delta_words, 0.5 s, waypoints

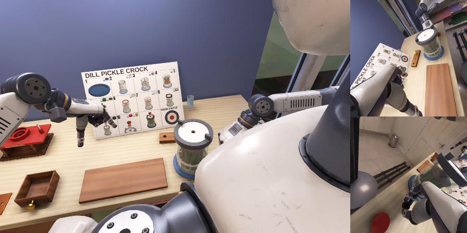R 192 578 469, 0 100 0, -91 0 -42, 16, tips 16 30 124, 23 62 125, 6 60 125, -9 40 59, -21 40 53. L -245 404 423, 0 100 0, -70 0 -72, 69, tips 15 12 123, 15 -101 125, 7 -43 74, -10 -40 66, -22 -39 59. Base. Camera 621, -1 63 78, 100 2 0

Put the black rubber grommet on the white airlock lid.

R left 25 up 132 cw 7 close 15t501516495i499493497m499492496r499501498l500502498 L right 0 open 1t500499500i500497499m500499499r500500500l500500500 B500500500
